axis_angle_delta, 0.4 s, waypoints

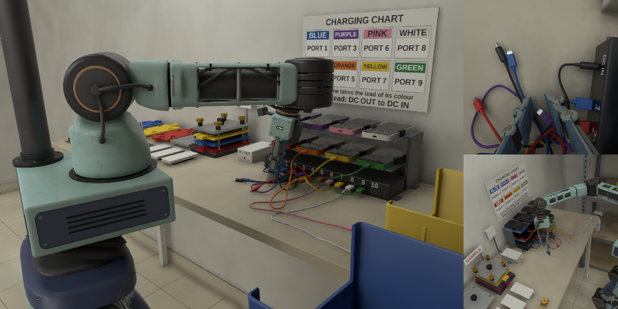R 537 225 25, -12 17 -98, 80 60 0, 28. Base. Camera -117 -689 417, 47 84 -28, 87 -50 -3

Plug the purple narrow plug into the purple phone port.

position: 0.0 0.1 0.1; rotation: -0.40 -0.92 0.02 0.3; gripper: 2.7
base: 0.0 0.0 0.0
